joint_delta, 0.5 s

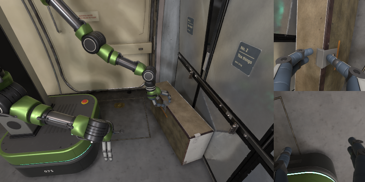R joints 13 -14 88 43 -81 73, 360 -200 229, 5 4 -100, -11 -99 -5, 126, tips 0 -75 146, 12 74 147, -12 74 147. L joints -19 33 36 6 -62 23, 696 32 286, 70 -2 -72, -71 -16 -68, 35, tips 0 25 145, 12 -22 147, -12 -32 147. Torso joints 209. Camera 491 -631 872, 3 81 -59, 100 -7 -4

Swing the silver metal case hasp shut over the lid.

L491435631496435517518t500515501i500485500m500494499
